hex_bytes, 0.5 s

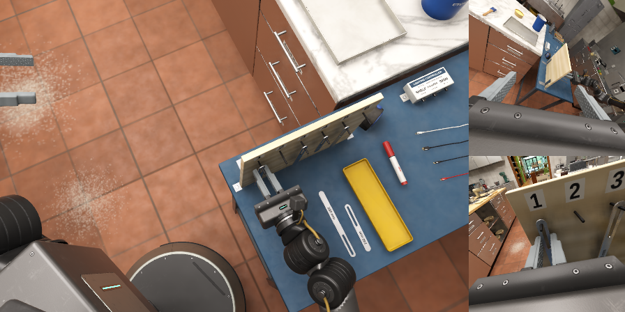R 65 905 207, -41 26 87, 90 0 43, 15. L -388 678 338, 90 39 19, 35 -41 -84, 110. Base. Camera 1122, 0 96 26, 100 0 0

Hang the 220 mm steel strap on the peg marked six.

8078036D0800800800FEE800800800800800800000800800800
